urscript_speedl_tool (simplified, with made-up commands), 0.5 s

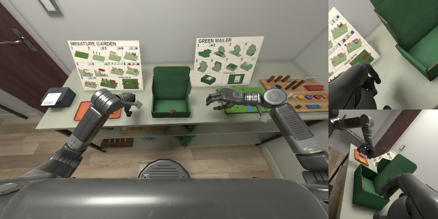R 245 458 324, -47 87 17, -81 -50 30, 36, tips 14 21 124, 24 73 126, 6 72 125, -10 40 66, -22 39 60. L -172 496 330, 0 100 0, -10 0 -99, 31, tips 16 -15 108, 16 -79 108, 6 -44 74, -10 -40 66, -21 -39 59. Base. Head 0 55. Camera 1382, 0 84 55, 100 0 0

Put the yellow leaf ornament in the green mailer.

right: speedl(in_tool([0.001, 0.001, 0.000, 0.00, 0.00, 0.00]), a=5)
right: rq_move(158)
right: set_thumb([0.000, 0.000, 0.000])
right: set_index([0.000, 0.000, 0.000])
right: set_middle([0.000, 0.000, 0.000])
right: set_ring([0.000, 0.000, 0.000])
right: set_little([0.000, 0.000, 0.000])
left: speedl(in_tool([-0.125, -0.025, 0.000, 0.00, 0.01, -0.69]), a=5)
left: rq_move(171)
left: set_thumb([0.000, 0.000, 0.000])
left: set_index([0.000, 0.000, 0.000])
left: set_middle([0.000, 0.000, 0.000])
left: set_ring([0.000, 0.000, 0.000])
left: set_little([0.000, 0.000, 0.000])
set_base([0.000, 0.000, 0.000])
set_head([0.00, 0.00])
